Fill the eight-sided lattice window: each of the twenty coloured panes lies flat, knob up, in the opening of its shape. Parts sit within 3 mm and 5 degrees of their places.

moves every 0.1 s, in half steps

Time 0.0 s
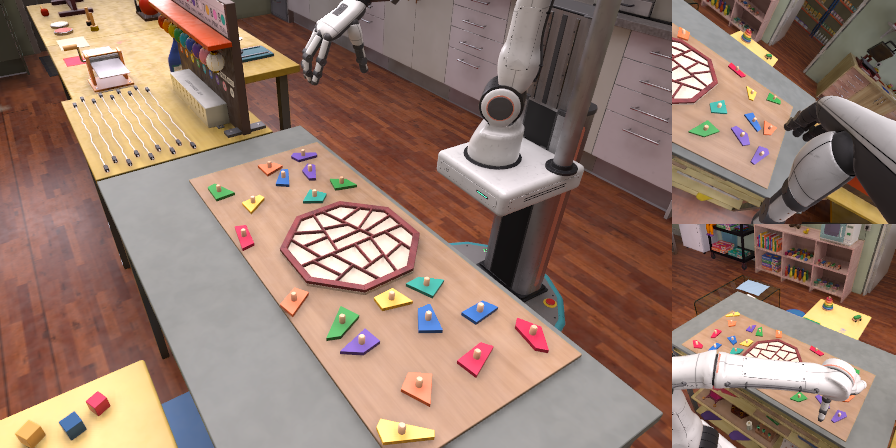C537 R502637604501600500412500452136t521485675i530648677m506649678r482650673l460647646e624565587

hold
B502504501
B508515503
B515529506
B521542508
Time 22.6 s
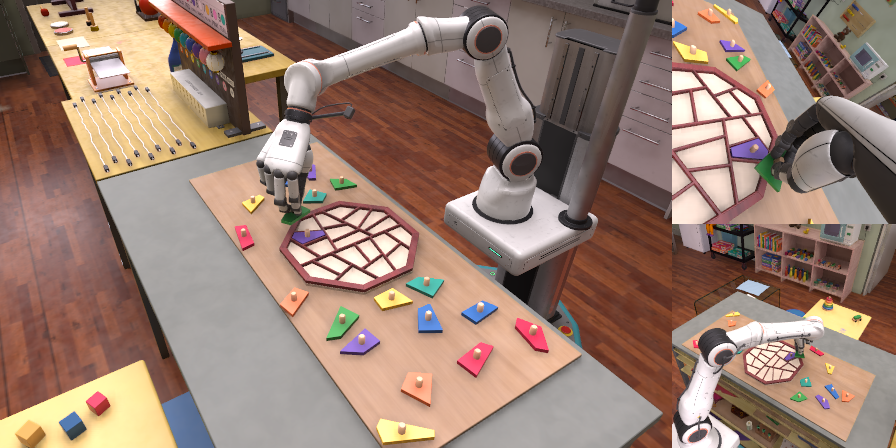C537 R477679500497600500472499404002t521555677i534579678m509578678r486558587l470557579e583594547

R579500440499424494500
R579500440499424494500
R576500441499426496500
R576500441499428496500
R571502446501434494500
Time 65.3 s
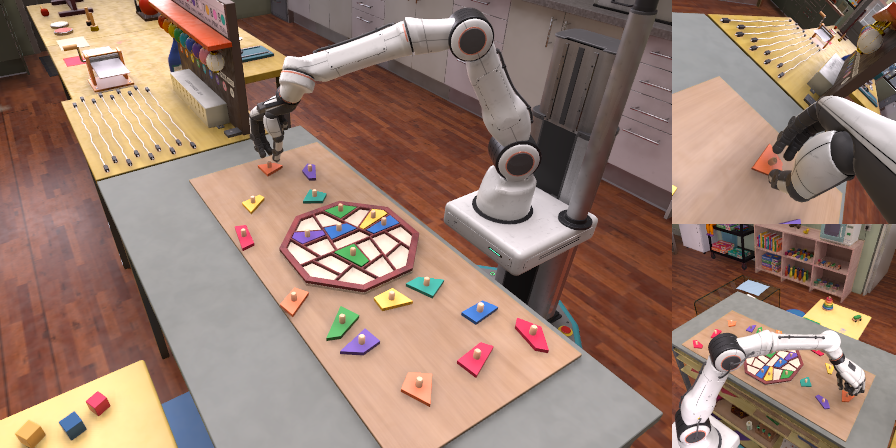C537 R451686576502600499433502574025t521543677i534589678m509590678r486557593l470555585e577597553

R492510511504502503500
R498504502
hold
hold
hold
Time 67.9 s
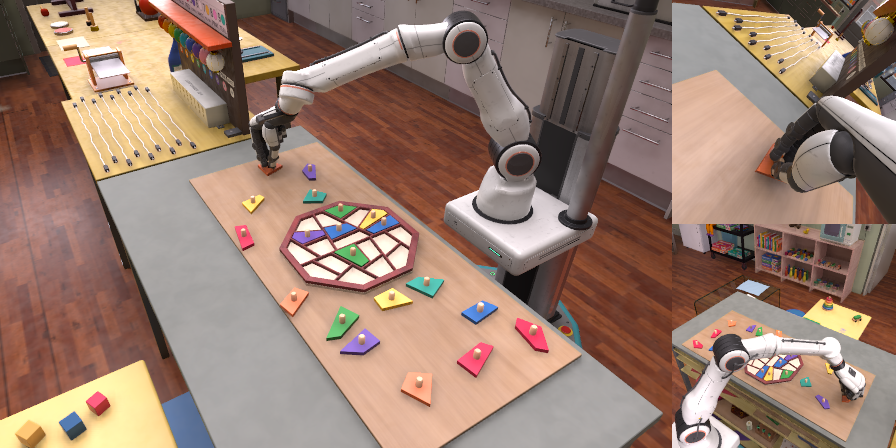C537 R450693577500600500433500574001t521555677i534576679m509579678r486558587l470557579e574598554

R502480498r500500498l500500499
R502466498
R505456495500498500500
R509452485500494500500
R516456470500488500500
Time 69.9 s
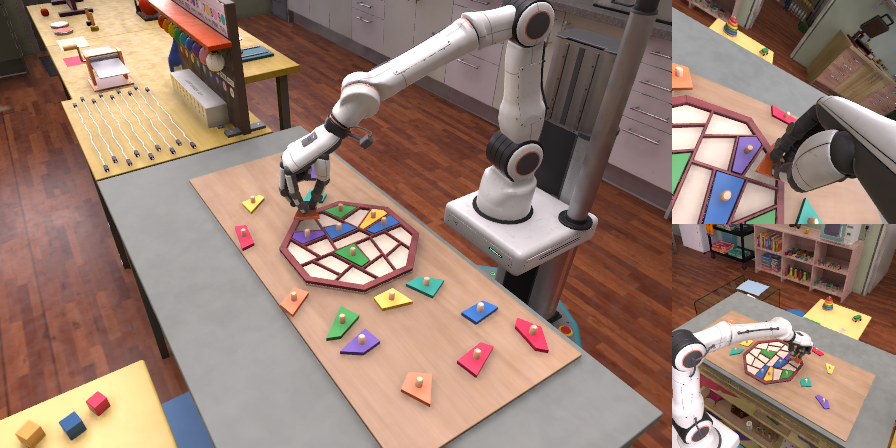C537 R482683505500600501403500478001t521555677i534576679m509579678r486558586l470557578e607587549

R503526493498496500500
R502520498
R502514500t502505499m500496498r500501500
R502506500
hold
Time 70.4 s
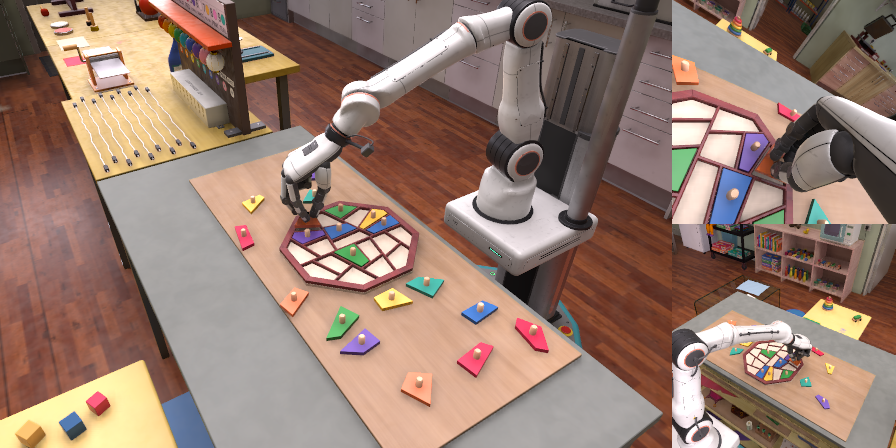C537 R482687505500600500403500477001t522555677i534576679m509578678r486559586l470557578e605587548

hold
hold
hold
R500498502
R499498504
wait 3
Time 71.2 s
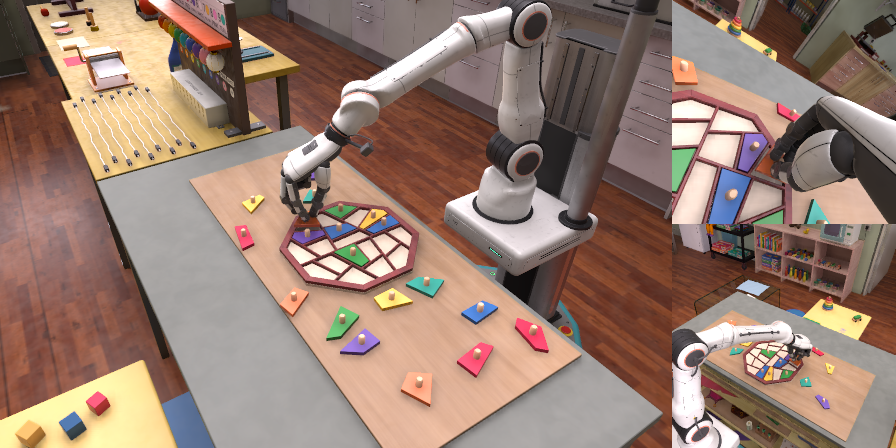C537 R482687505500600500403500477001t522555677i534576679m509578678r486559586l470557578e605587548

R502500500500496500500
R504502499502494498500
R504504501502494498500
R502506500
R502510502500498500500
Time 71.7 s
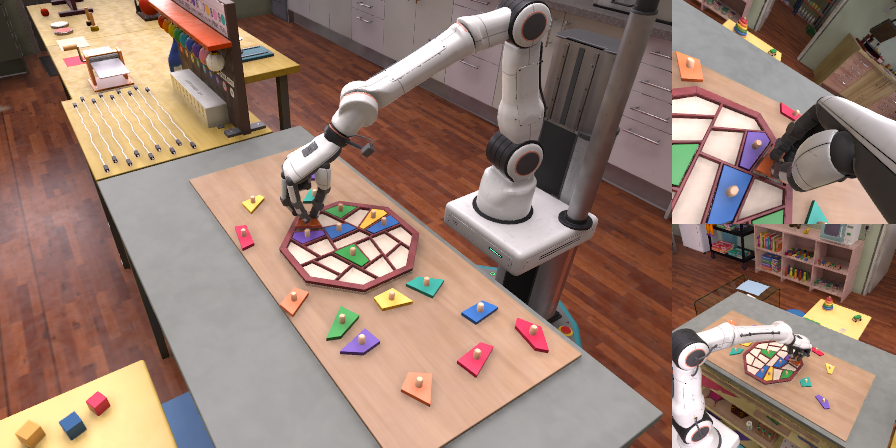C537 R483688505501600501404501473001t522555677i534576679m509578678r486559586l470557578e604587548

R502512500
R502510500t500505498m500497499
R502506500
R502504502
hold
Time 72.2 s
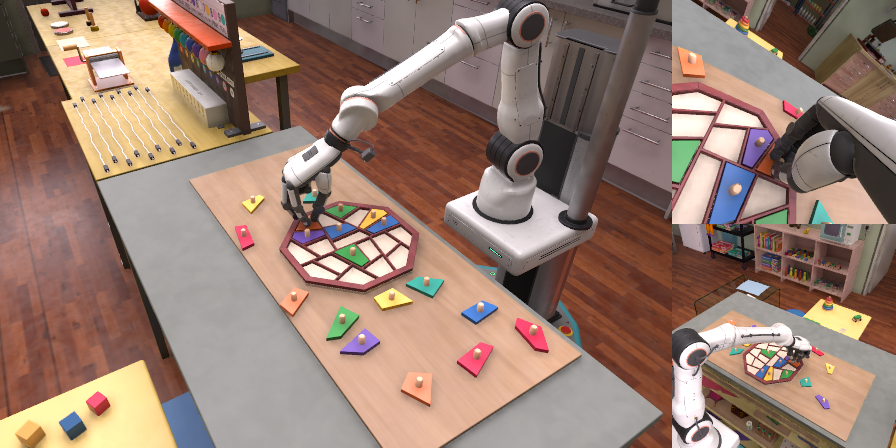C537 R483691505501600501404501473001t521555677i534576679m509578678r486559586l470557578e604587548

hold
hold
Rt500503499i500499499m500498499
R500500500t500499500i500499500m500499500
Ri500501500m500501500
Rt500499500i500502500m500502500
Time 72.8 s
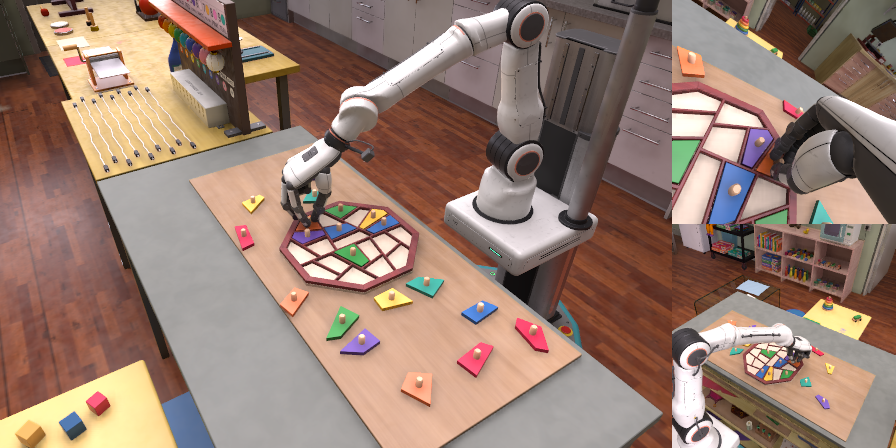C537 R483691505501600501404501473003t521553677i534576679m509579678r486559586l470557578e603587548

R502498500t500498500i500503500m500503500
R502496502t500497500i500503500m500504500
R502488502t500492500i499511500m500509500r500500503l500500502
R500480502t500492500i499511500m500509500l501499503
R497468504m500506500l501498504
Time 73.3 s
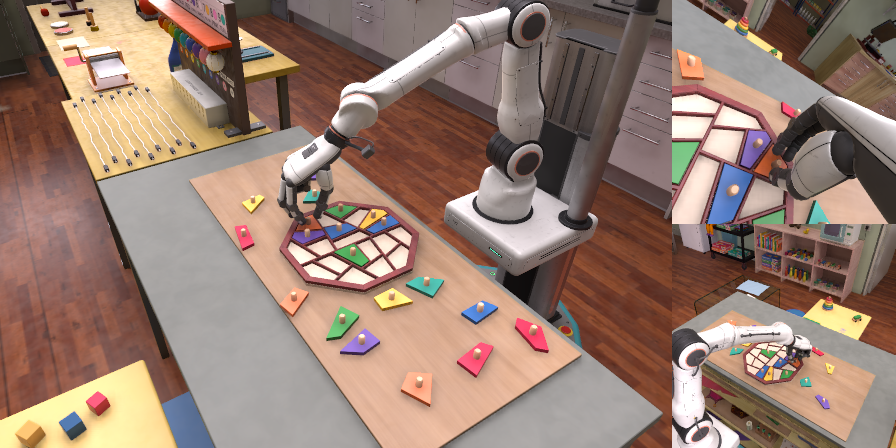C537 R483689505501600501404501473020t521546677i533587678m509588678r486558588l469556580e604587548

R493460507500502500500r500500503l501499503
R479458516500504500500l500500503
R462464529500506500500r500500503
R441478542500510500500r500499502
R425490553500514500500
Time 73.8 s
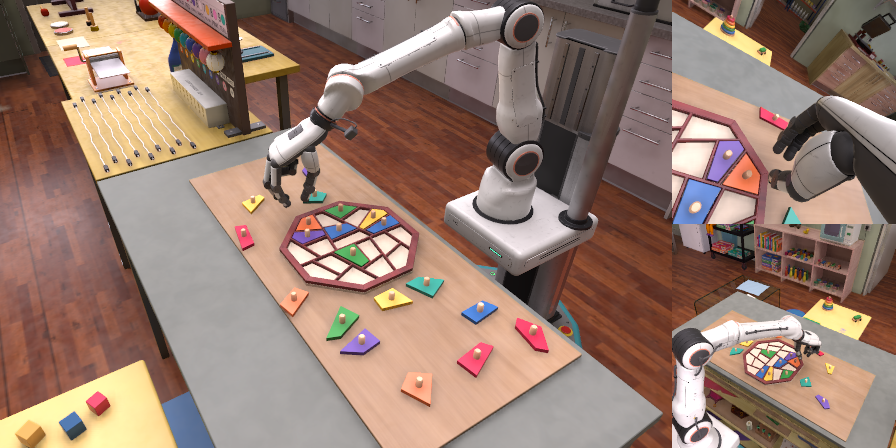C537 R472680512501600501402501479025t521543677i533590679m509590678r486558593l470555584e601588548

R411500562500516500500r500499501
R406508568500518502500
R413516563500516502500
R420520558500514502500
R439520543501512504500
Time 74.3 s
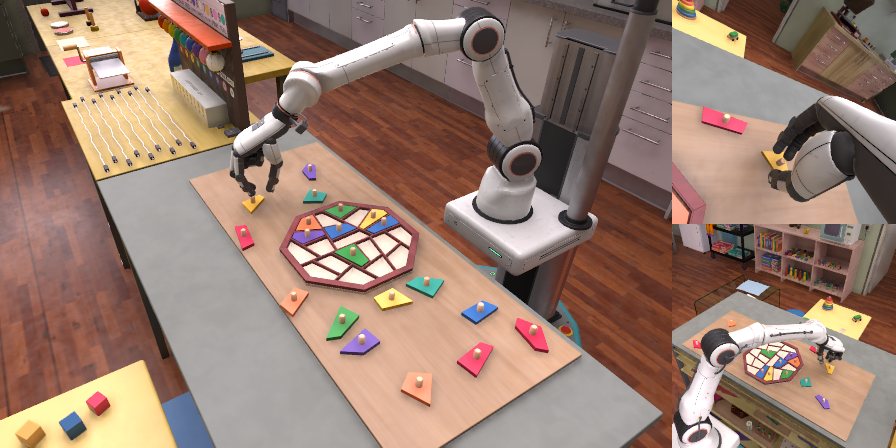C537 R449684528502600500400502493025t521543677i533590679m509590678r486557593l470555584e581594548

R458520531501510504500
R478514518
R490510508
R498504502
hold
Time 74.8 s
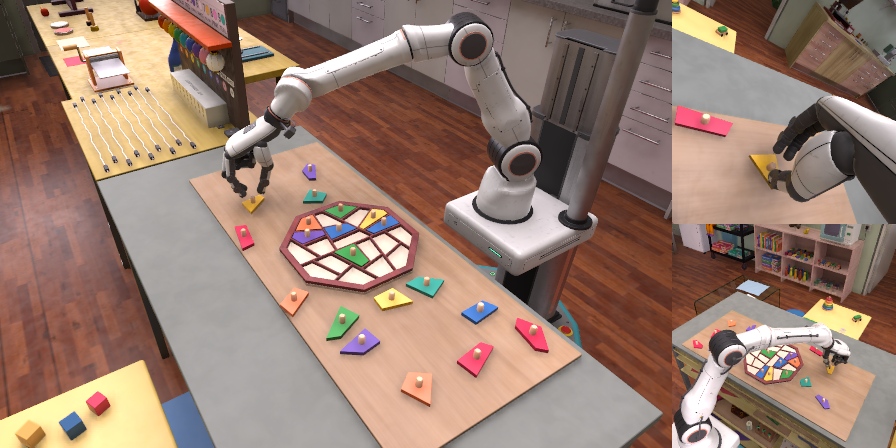C537 R444687532501600500400501496025t521543677i533590679m509590678r486557593l470555584e576597548

hold
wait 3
R504500499
hold
R502498500
hold
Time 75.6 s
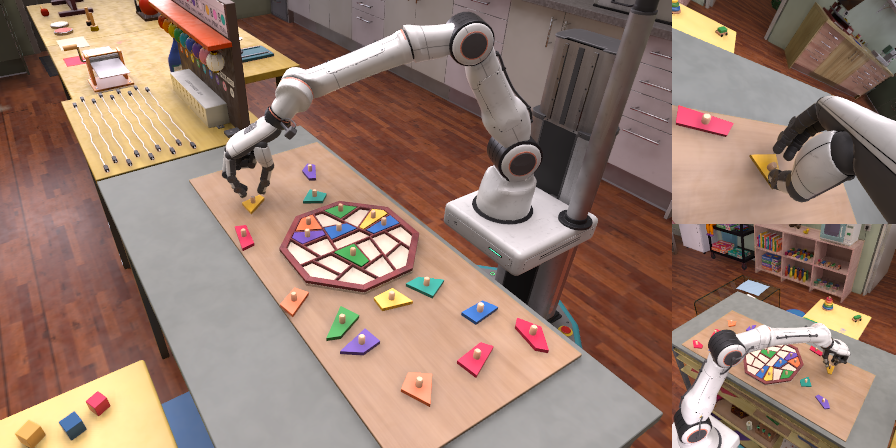C537 R444687532500600500400500496025t521543677i533590679m509590678r486557593l470555584e576597548

hold
R502508500t500506500i500493500m500494500
R502518500
R502524500t500506500i500493500m500494500
R502520500t500506499i500493499m500494499
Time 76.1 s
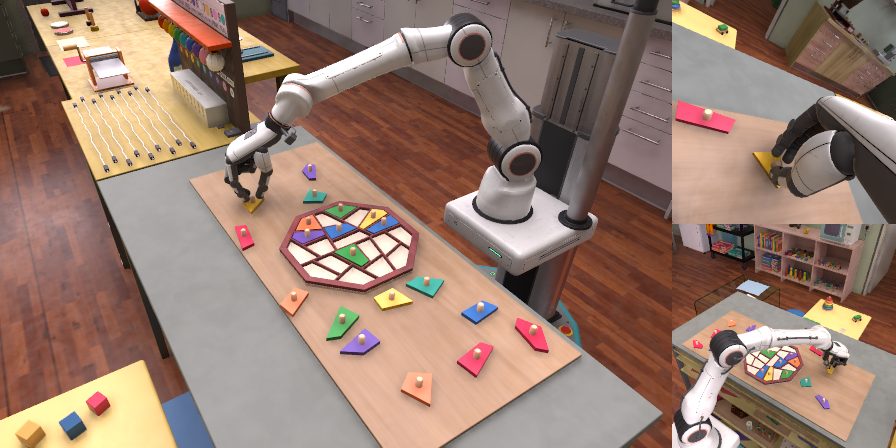C537 R444691532501600500400501496012t521550677i533582679m509583678r486557593l470555584e575598548

R502512500t500505500i500493500m500494500
R502506500t500505500i500494500m500495500
Rt500501500i500494500m500495500
Rt500502499i500497499m500499499
Rt500504498m500499498r500500498l501500498
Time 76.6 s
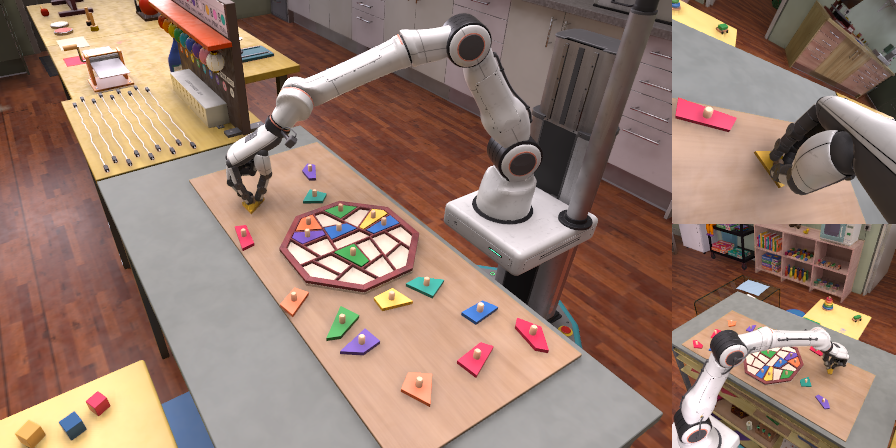C537 R444693532500600500400500496003t521552677i534575679m509578678r486557593l470555584e575598548

Rm500500499r500500496l501500496
Rt501506499i499497499m500498500
Rm500497500r499500496l500501497
hold
Rr499501497l500501498
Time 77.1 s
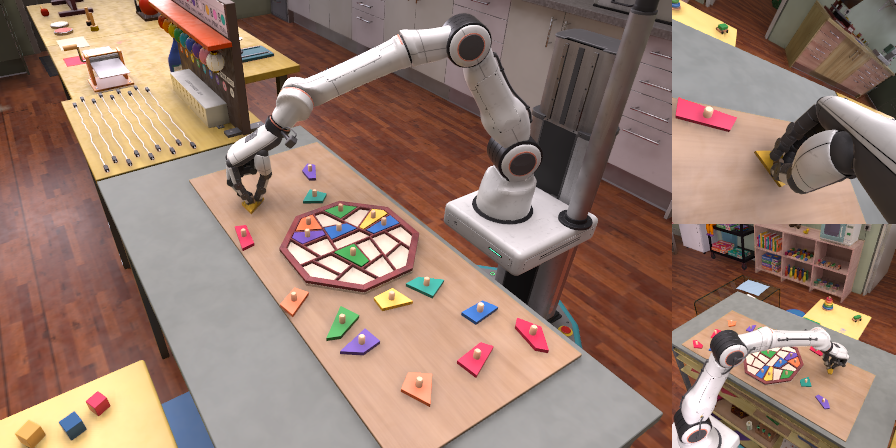C537 R444693532500600500400500496002t521554677i534576679m509578678r486557588l470556579e575598548

R502490500
R502478500
R504464501
R506454499500498500500
R518452493500488500500
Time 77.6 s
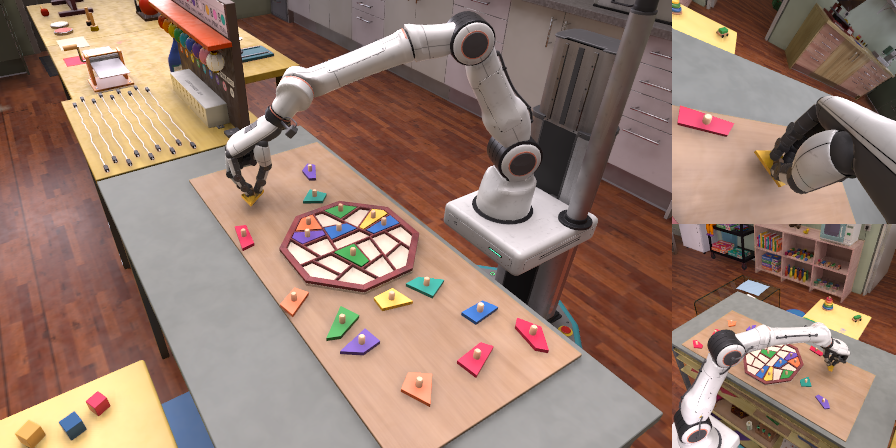C537 R444686531500600500400500495002t521554677i534576679m509578678r486558586l469557578e577597548

R531458488500478500500
R553470480500464500500
R571478471498450500500
R580490466498444500500
R582496467498442500500
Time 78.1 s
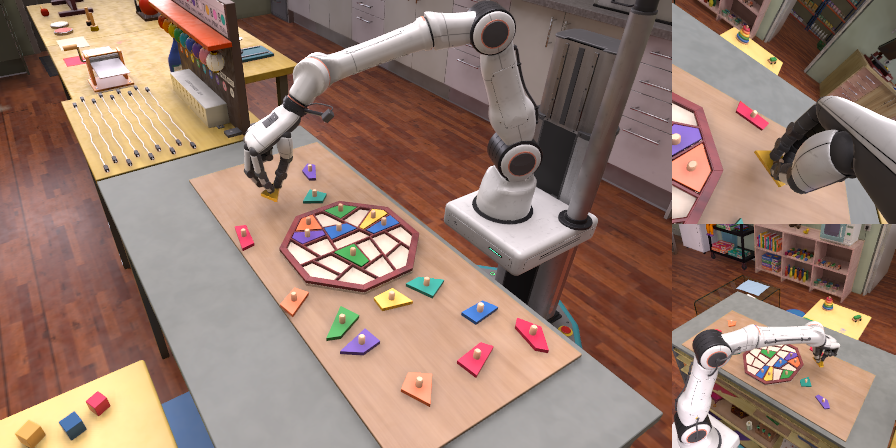C537 R461679524499600501411500455002t521554677i534576679m509578678r486558586l469557578e588592550

R584500465498440498500
R589498462498436498500
R597500459496430497500
R595502461497432495500
R586506465499438496500
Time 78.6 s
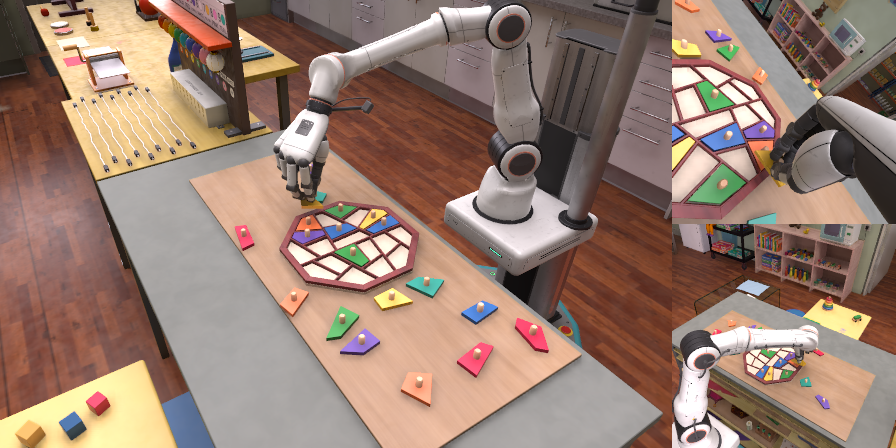C537 R485680514498600501453500412002t521554677i534576679m509578678r486558586l469557578e596589551

R566512472499452496500
R546520480497466495500
R526526491499482494500
R513528496499492496500
R504522499
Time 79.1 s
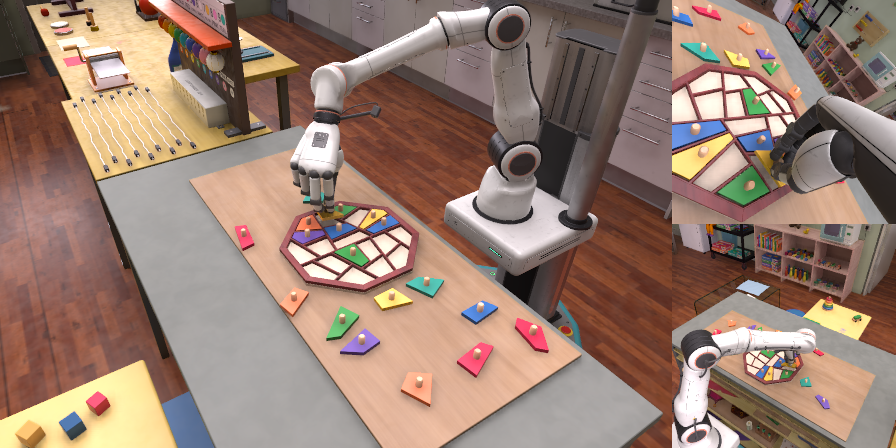C537 R494685510499600500474499404002t521554677i534576679m509578678r486558586l469557578e596589551

R502516500
hold
hold
R502500502
hold
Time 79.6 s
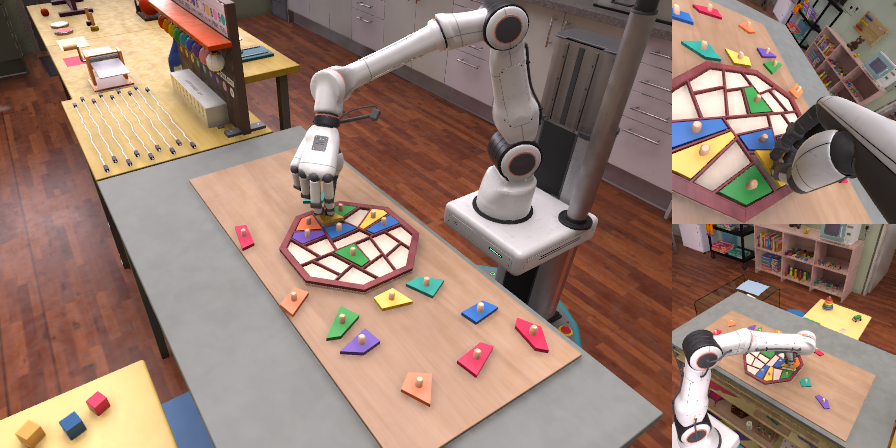C537 R494687510500600499473499404002t521554677i534576679m509578678r486558586l469557578e595589551

hold
hold
R502502500
R502506500
R502510500
R502512500
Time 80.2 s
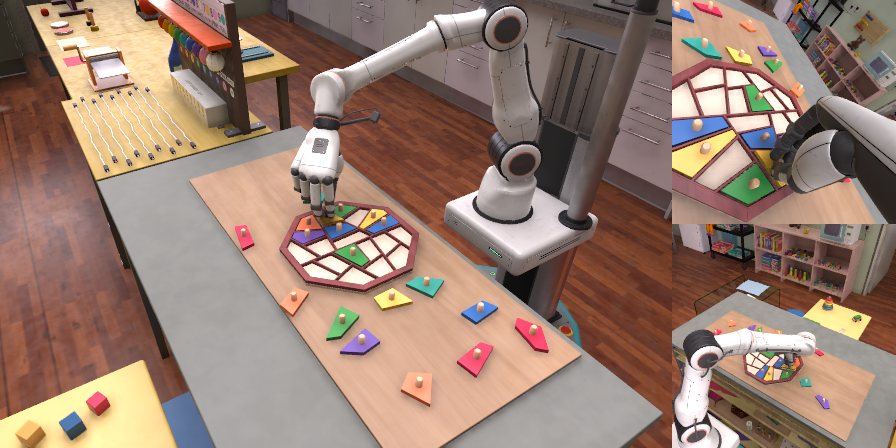C537 R494689510500600499473499404002t521554677i534576679m509578678r486558586l469557578e594589551

R502512500
R502508500
R502504502
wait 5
R500500502
hold
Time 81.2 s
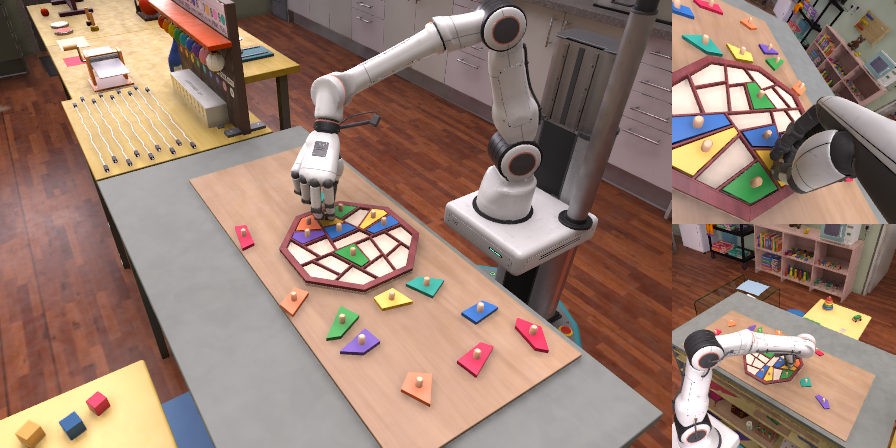C537 R494691510500600499473499404002t521554677i534576679m509578678r486558586l469557578e593590551

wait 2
Rt501502499i500498499m500498499
R502502500t500499500i500499500m500499500
Ri500501500m500501500
Rt500498500i499502500m500502500
R502498502t500498500i500503500m500503500
R502494502t500497500i500503500m500504500
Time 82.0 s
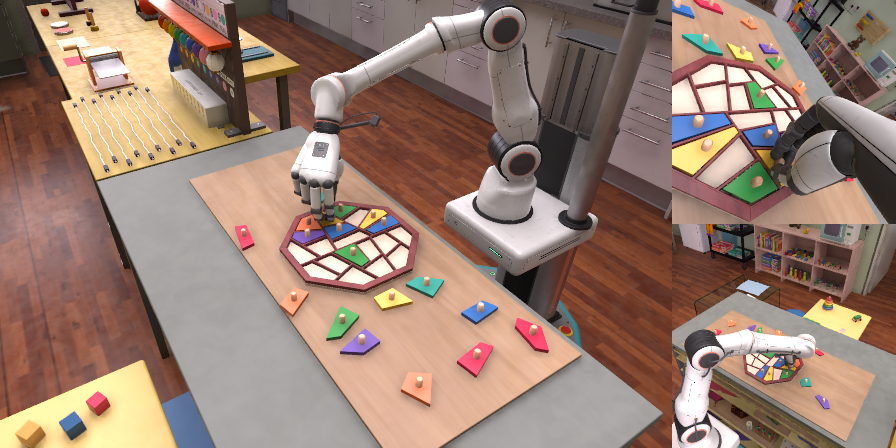C537 R494691510500600499473499404006t521552677i534578679m509580678r486558586l469557578e593590551

R500488500t500493500i500511500m500509500r500500503l500500502
R500480500t500492500i500511500m500509500l501499503
R501468504500502500500t500495500r500499504l501498504
R500460512500504500500t500498500r500500503l501499504
R494460529500510500500r500500503
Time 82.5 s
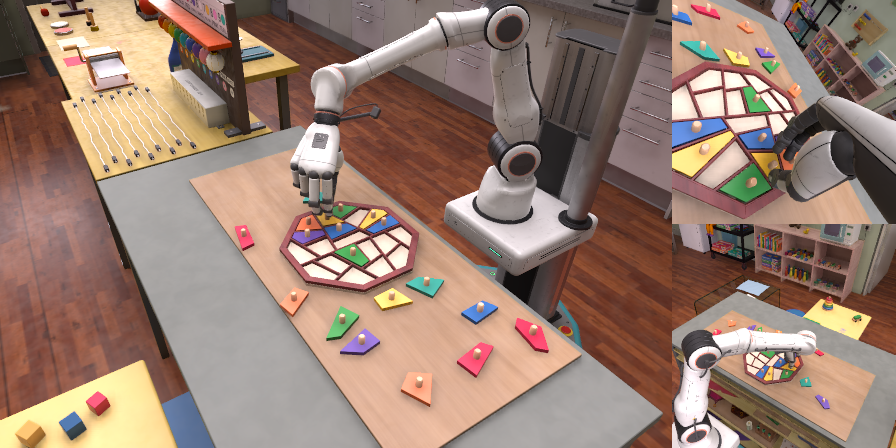C537 R493685511500600499472499404025t521544677i534590679m509590678r486557591l470555583e596589551

R491466549500518500500r500500503
R486476575500528500500
R482488596500536498500i500499500
R477494612500540498500
R475500619502544500500
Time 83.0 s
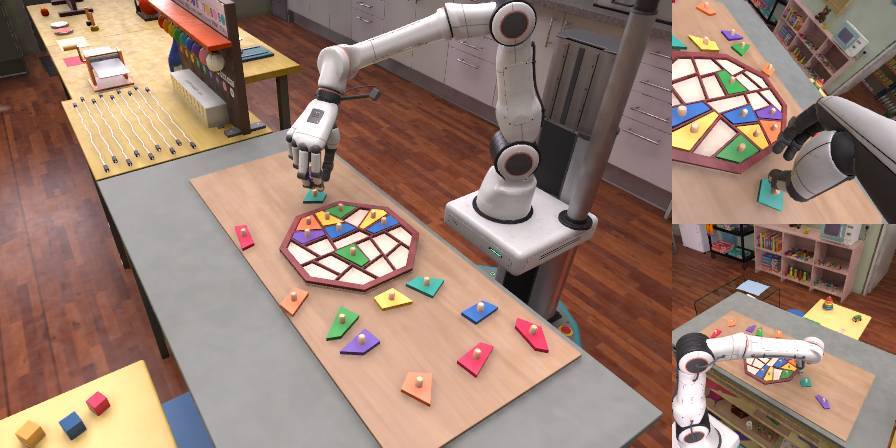C537 R489680533500600499447499415025t521544677i534589679m509590678r486557594l470555584e600588555

R475504621502546500500
R474508623504546501500
R476516616504542501500
R479520602504536501500
R483522576504528501500
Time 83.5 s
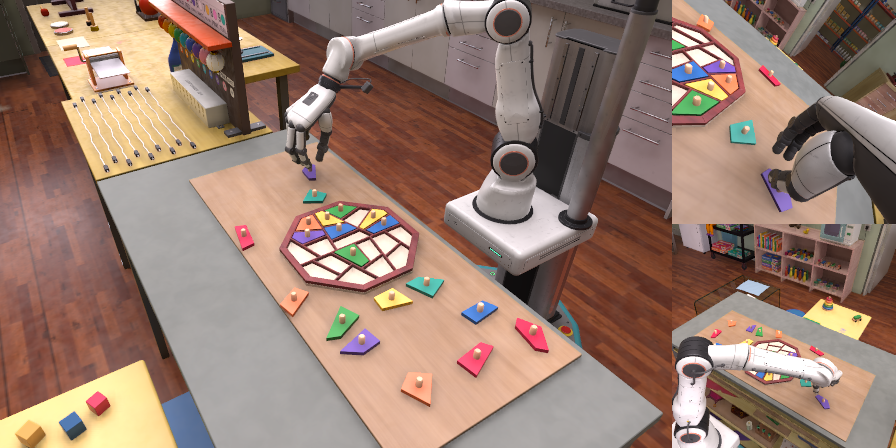C537 R482683564501600499418500443024t521544677i534589679m509590678r486557594l470555584e600588559

R490522553504520501500
R494518531504512501500
R497512514502506500500
R499506504
hold
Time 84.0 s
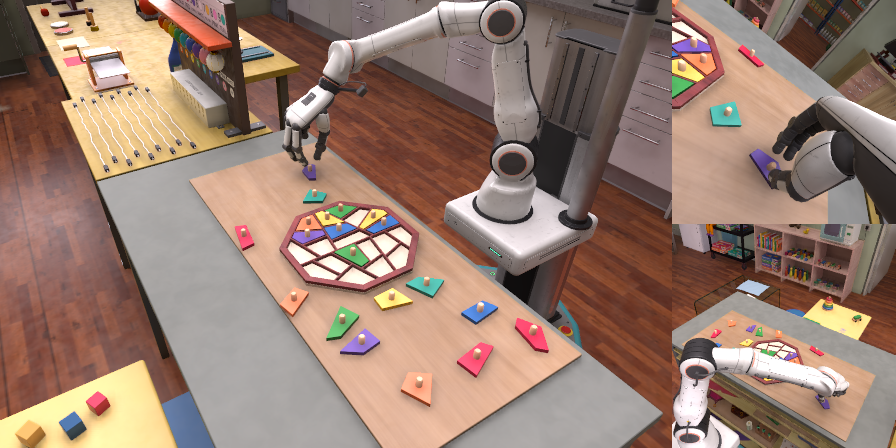C537 R480687572501600499412500452024t521544677i534589679m509590678r486557594l470555584e598589560

hold
hold
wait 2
R503498496
hold
hold
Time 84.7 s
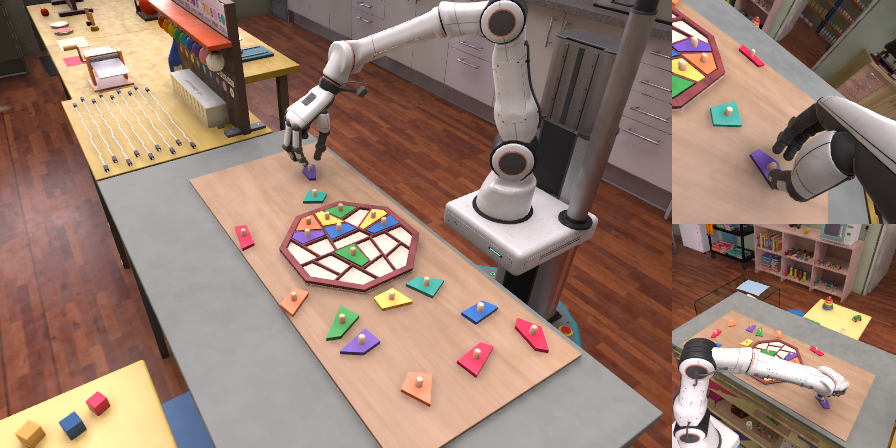C537 R480687572501600500412500452024t521544677i534589679m509590678r486557594l470555584e598589560

hold
R500510500t500506500i500493500m500494500
R500522500
R502526500500500502500t500506500i500492499m500494499
R502520500t500505500i500492499m500494499
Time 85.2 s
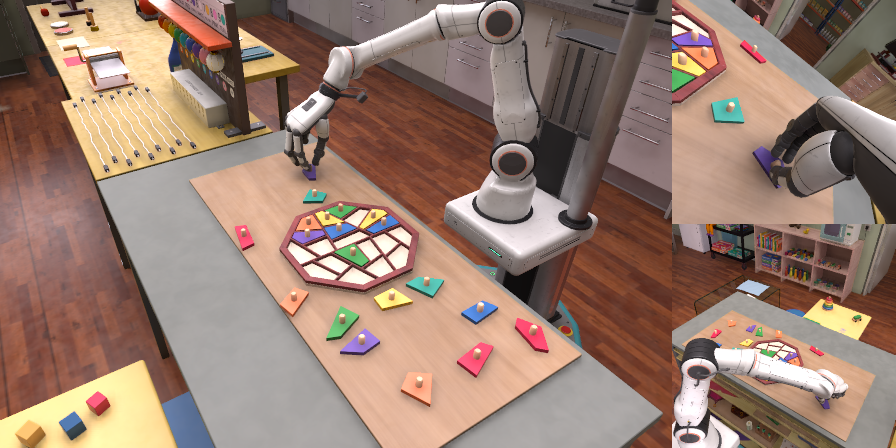C537 R480691572500600500412500452011t521550677i534581678m509583678r486557594l470555584e597589560

R502514500t500505500i500493500m500494500
R500508500t500505500i499494500
Rt500503500m500495500
Rt500503499m500499499
Rt500505498i499497499m500499499r500501497l500500497
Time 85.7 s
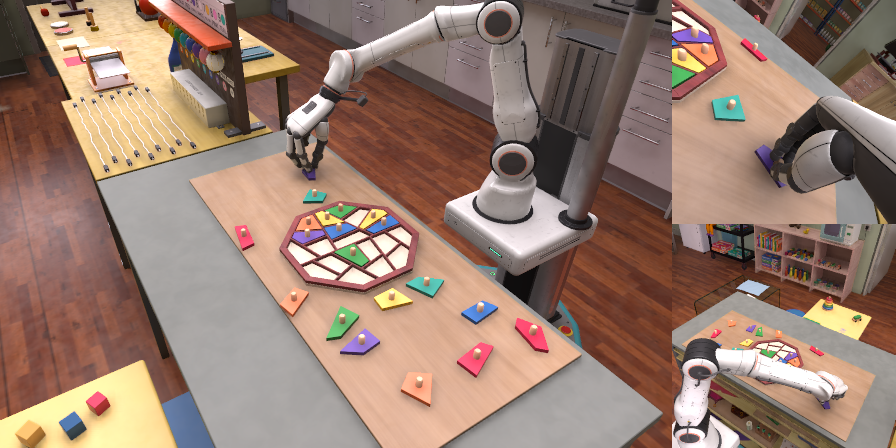C537 R480693572500600500412500452003t521553677i534576679m509578678r486557594l470555584e597589561

Rr500500496l501500496
Rr500500496
Rt501504499r500501496l501501497
hold
hold
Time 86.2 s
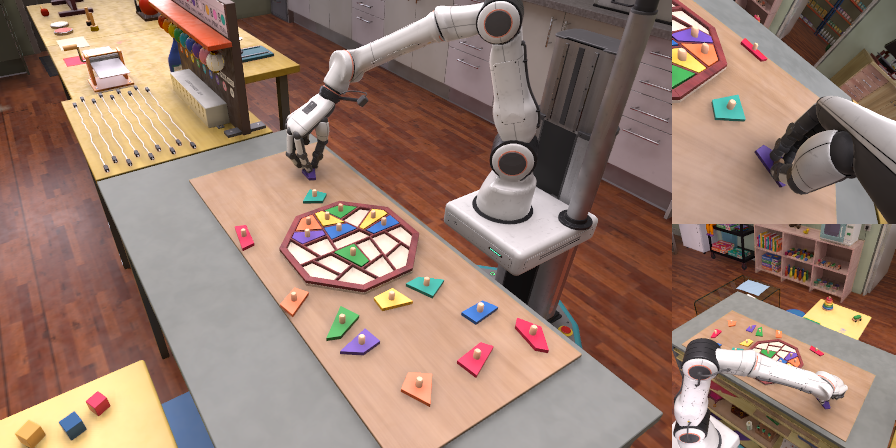C537 R480693572500600500412500452003t521553677i534576679m509579678r486558588l470557579e597589561

R502490498
R502480498
R502464498
R501456494500498500500
R503454482500496500500i500498499r500501498l500500499
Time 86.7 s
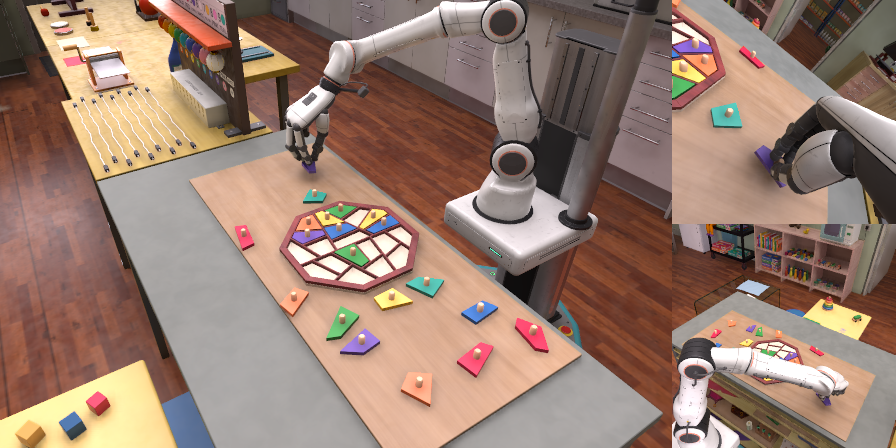C537 R480685571499600500413499451003t521553677i534576679m509579678r486558587l470557579e599588560

R504456466500492500500
R507468440500486498500
R508480416500482498500
R508492396500476500500
R511496380500472500500
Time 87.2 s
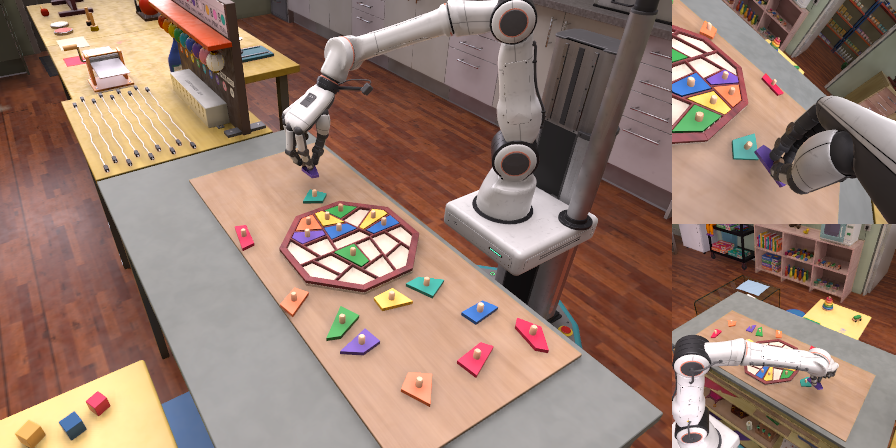C537 R482679550500600501422500437002t521553677i534576678m509579678r486559586l470557578e602588556

R513500376500472500500
R514500374498472500500
R512500372498472500500
R512500372498470502500
R512498372496470501500
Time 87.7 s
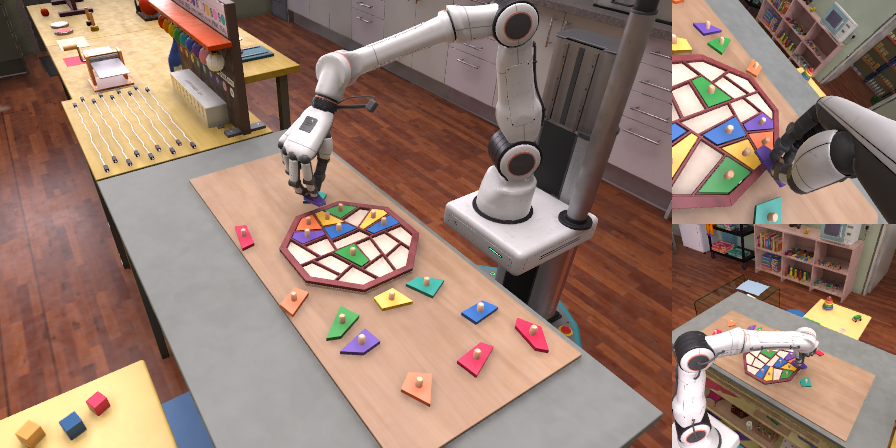C537 R485680516500600502442501419002t521553677i534576679m509579678r486559586l470557578e600588552

R512498374496472499500
R512500372496472499500
R514500372496472499500
R512500374498472502500
R511500378498472502500
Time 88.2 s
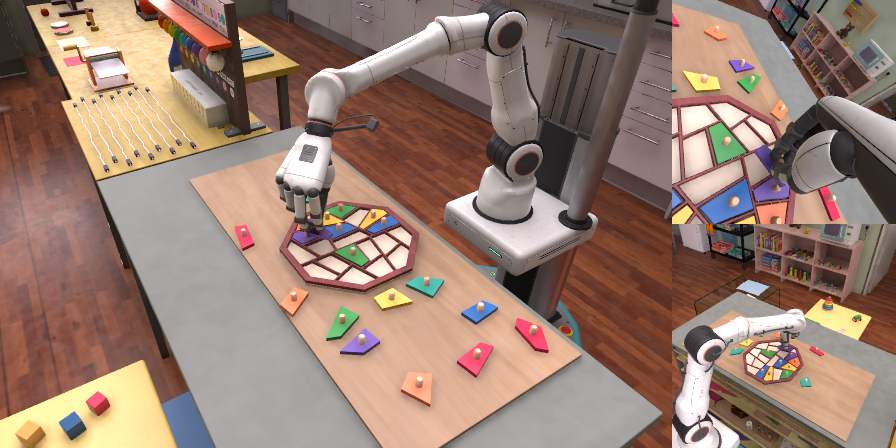C537 R488680481500600502465502406002t521553677i534576679m509579678r486559586l470557578e592591545

R510502392496474499500
R509506408496478499500
R507514432496484501500
R504520456496490501500
R502524480
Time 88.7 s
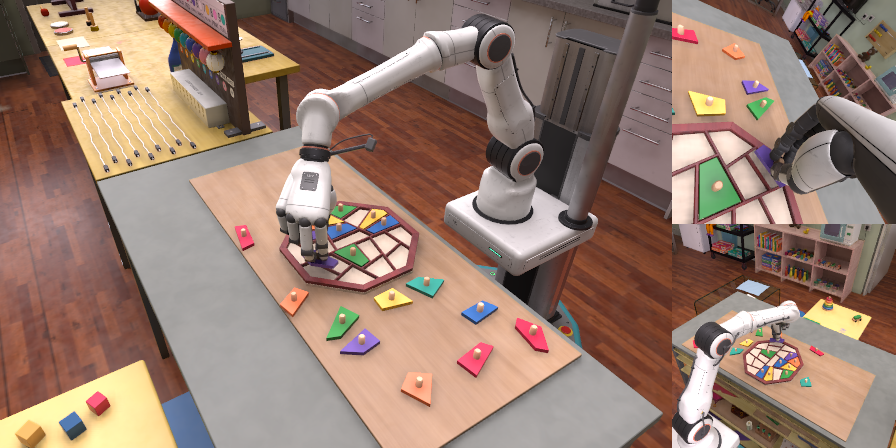C537 R490683462500600501481501402002t521553677i534576679m509579678r486559586l470557578e583595537

R501524494
R500520500
R500514502
hold
R502500502
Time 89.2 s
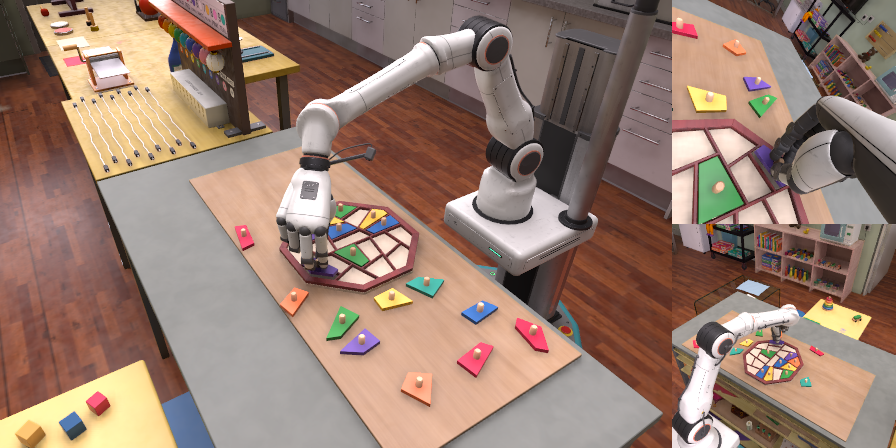C537 R490687461500600500480500402002t521553677i534576679m509579678r486559586l470557578e582596536

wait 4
R502498502
R501498504
hold
hold
hold
R502500500500502500500
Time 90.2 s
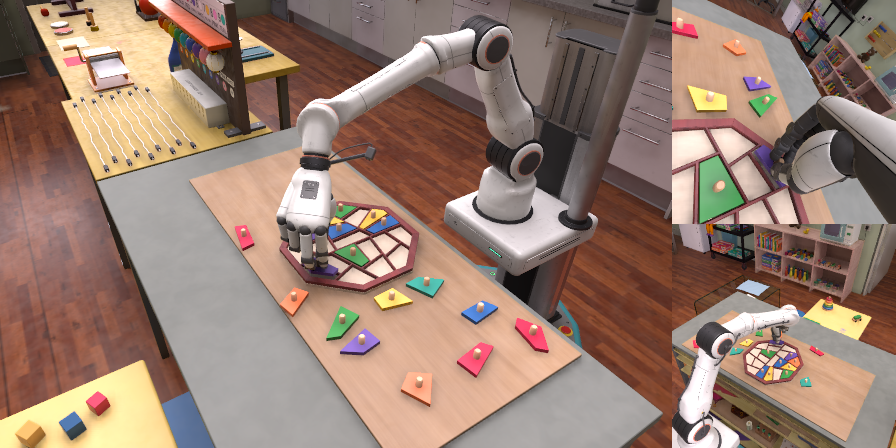C537 R490687462500600500480500402002t521553677i534576679m509579678r486559586l470557578e582596536

R502504500500504500500m500498499
R502510500500504500500
R502512502
R502512502
R502508502
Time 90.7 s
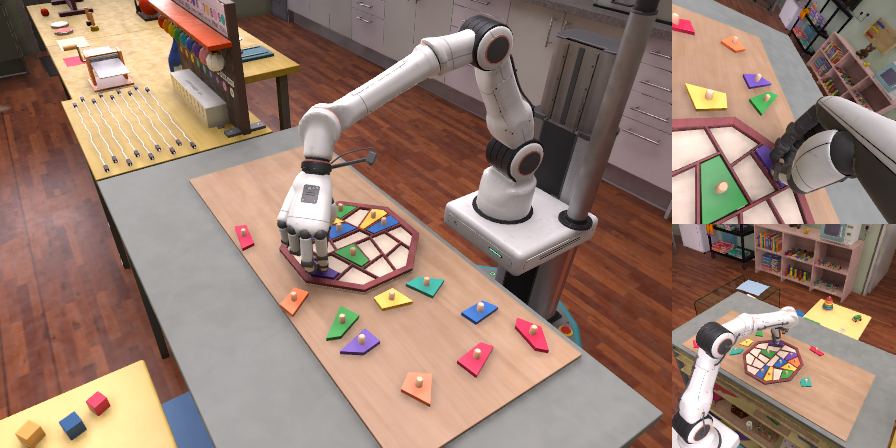C537 R490690462500600500478500402002t521553677i534576679m509579678r486559586l470557578e582596536

hold
hold
hold
R500500500t501502499i500499499m500499499
Rt500499500i500499500m500499500
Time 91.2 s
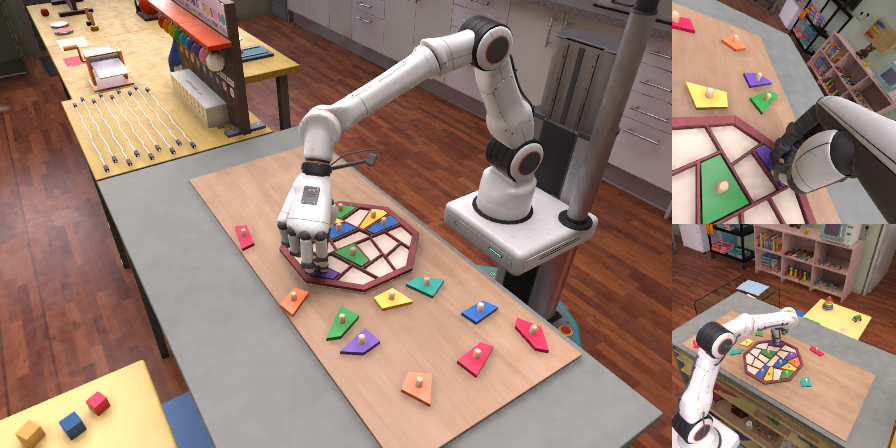C537 R490691462500600500478500402002t521553677i534576678m509579678r486559586l470557578e582596536

Ri500501500m500501500
R502498502t500498500i500502500m500502500
R502496502t500498500i500503500m500503500
R502494502t500497500i500504500m500504500
R502488502t500493500i499511500m500508500r500500503l500500502
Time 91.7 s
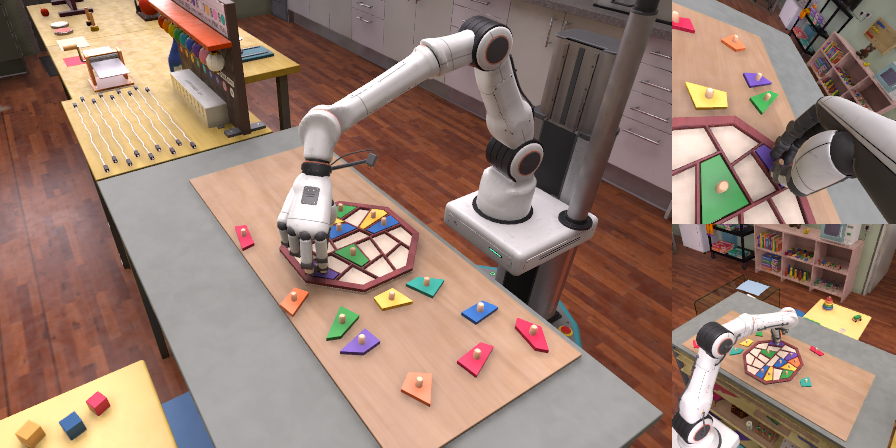C537 R490691462500600500478500402009t521550677i534579678m509582678r486559586l470557578e582596536

R502480500t500493500i499511500m500508500r500498504l501498503
R498468498r500498505l501499505
R497460493i500503500r500499504l501499503
R491460484r500500503l500500502
R483466472r500500502l500500502
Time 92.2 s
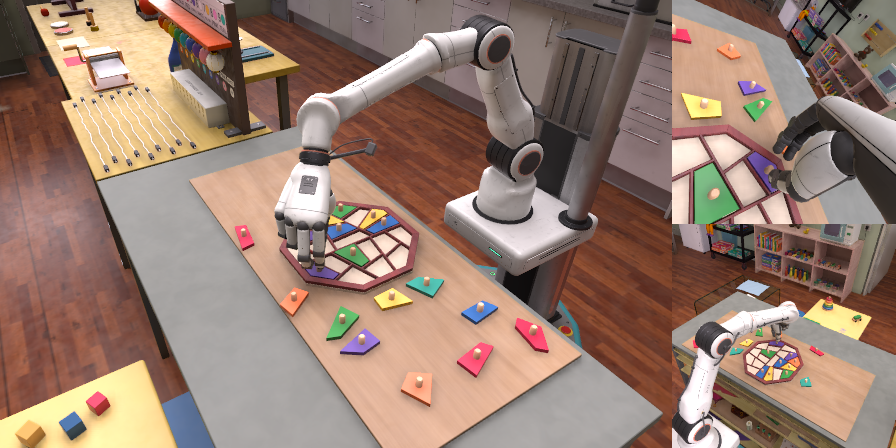C537 R489683460500600500478500402025t521543677i534590678m509590678r486557592l470555583e582596536

R473482458500498500500
R467496449
R466510445500498500500
R467518447
R474522456
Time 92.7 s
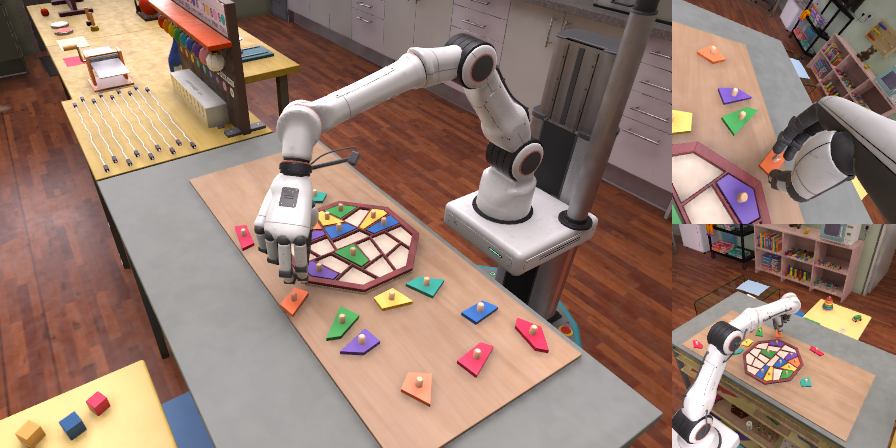C537 R480683446501600501480501402025t521543677i534590678m509590678r486557593l470555584e572604527

R480520468r500500501
R489514482498500502500
R495510493
hold
hold
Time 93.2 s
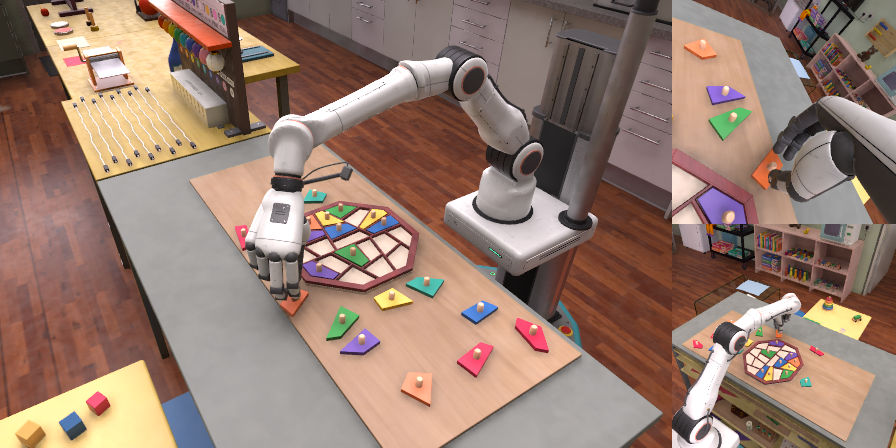C537 R477687441500600501480501402025t521543677i534590678m509590678r486557594l470555585e568608524

hold
R502508500t500504500i500496500m500497500
R502520500t500506500i500494500m500495500
R502524502498498500500i500494500m500495500
R500522502t500505500i500494500m500495500
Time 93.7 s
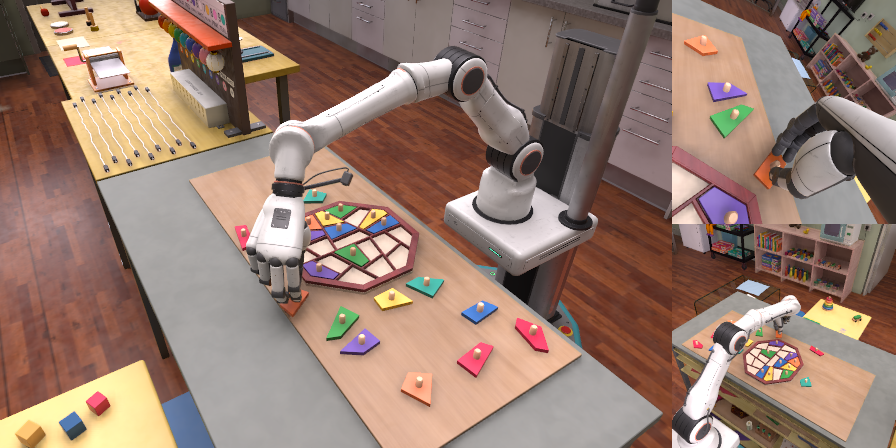C537 R477690441500600500480500402015t521548677i534584678m509585678r486557594l470555585e567609524

R500512502t500505500i500494500m500495500
R502506500t500505500i500494500m500495500
R502500502t500505500i500493500m500495500
Rt500500499i500498500m500495500
Rt500502500i500497499m500499500
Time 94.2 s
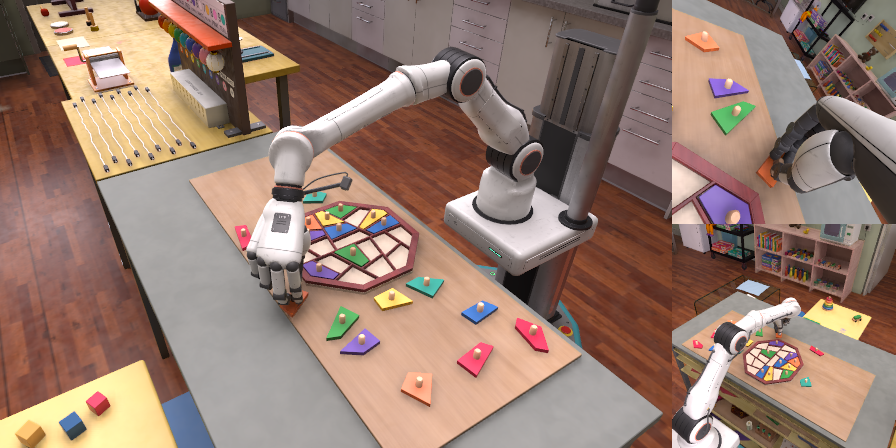C537 R477693441500600500481500402004t521553677i534577679m509578678r486557594l470555585e567609524

Rt501506498i499496498m500499498r500500498l500500499
Ri499497499m500500499r500500496l501501497
Ri499497499m500498499r500500496l501501496
Rr500500496l501501496
R502496500r499501497l500501497
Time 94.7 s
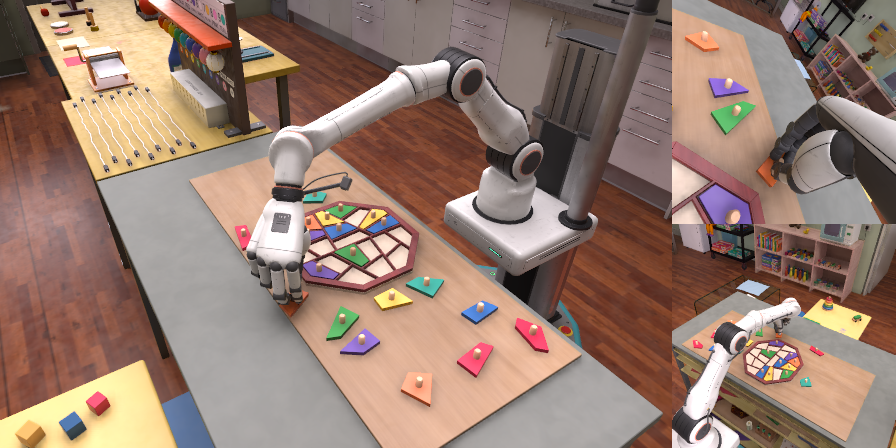C537 R477693441500600500481500402002t521554677i534576678m509579678r486557590l470556581e567609524

R502488500
R502478502r499502498
R502466502500502500500
R501456504500504500500
R505454507500510500500
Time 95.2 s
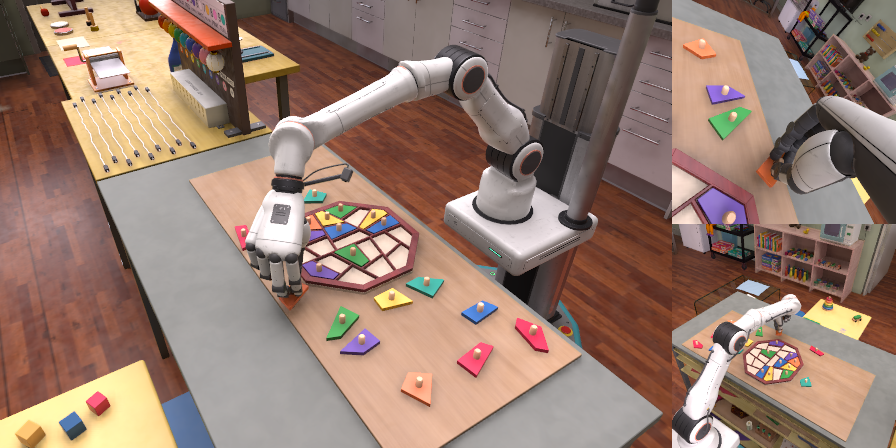C537 R477686441500600500479500402002t521554677i534576678m509578678r486559587l470557579e568608524

R510456512500520500500
R519468520500536500500
R523478529500550500500
R525490531502554500500
R523496531502552502500
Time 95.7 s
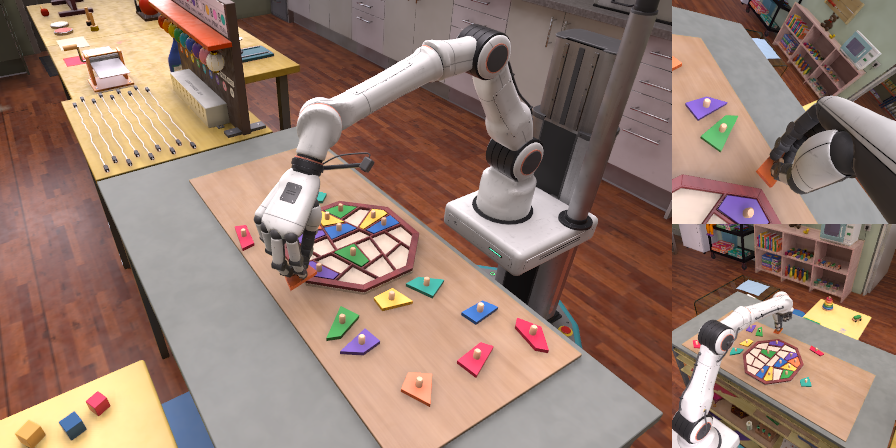C537 R481679447501600500447500416002t521554677i534576678m509578678r486559587l470557579e581597530

R523500529502552502500
R523498527502550500500
R521498526502548500500
R521498526502550500500
R523498529502550500500
